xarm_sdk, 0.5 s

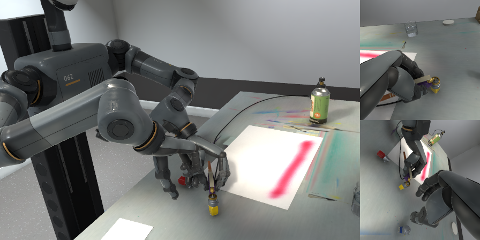R 635 -245 158, 21 -4 -98, 23 97 1, 36, tips 16 20 124, 26 73 124, 6 73 125, -13 40 66. L 632 -104 66, 19 -41 -89, -88 -47 3, 9, tips 17 -34 123, 25 -59 125, 6 -60 124, -13 -56 121. Camera 937 -700 545, -50 77 -40, 86 50 -9
right.set_servo_cartesian([635.2, -244.7, 158.0, 179.7, 12.1, 166.9])
right.set_gripper_position(316)
right.move_thumb(16.2, 20.5, 123.6)
right.move_index(25.9, 72.6, 124.5)
right.move_middle(5.6, 72.7, 124.8)
right.move_ring(-13.1, 40.0, 66.4)
left.set_servo_cartesian([631.8, -103.9, 66.2, 178.3, -26.6, -61.1])
left.set_gripper_position(79)
left.move_thumb(17.1, -34.0, 123.0)
left.move_index(24.6, -59.1, 124.7)
left.move_middle(5.6, -59.5, 124.4)
left.move_ring(-13.4, -55.8, 120.9)

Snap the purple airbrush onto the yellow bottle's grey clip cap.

right.set_servo_cartesian([635.2, -244.6, 158.0, 179.7, 12.1, 166.9])
right.set_gripper_position(322)
right.move_thumb(16.3, 20.1, 123.6)
right.move_index(25.6, 73.0, 124.5)
right.move_middle(5.6, 72.9, 124.7)
right.move_ring(-13.3, 40.2, 66.2)
left.set_servo_cartesian([631.7, -103.6, 59.3, 178.3, -26.7, -61.1])
left.set_gripper_position(0)
left.move_thumb(21.3, -64.6, 109.5)
left.move_index(23.1, -40.5, 116.8)
left.move_middle(5.6, -49.0, 119.6)
left.move_ring(-13.4, -51.2, 119.1)
